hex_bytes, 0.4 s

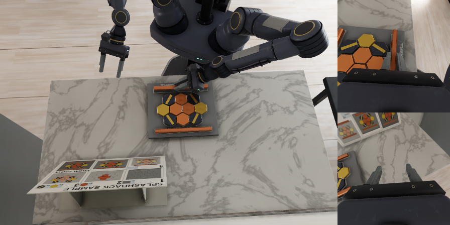R -236 956 564, -25 64 -72, -94 0 33, 67. L 46 1032 540, -76 65 -4, -5 0 100, 15. Base. Camera 1091, 1 93 37, 100 -1 0

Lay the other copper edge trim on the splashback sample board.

8008008008008008006507FA7E980B800800800EFC800800800
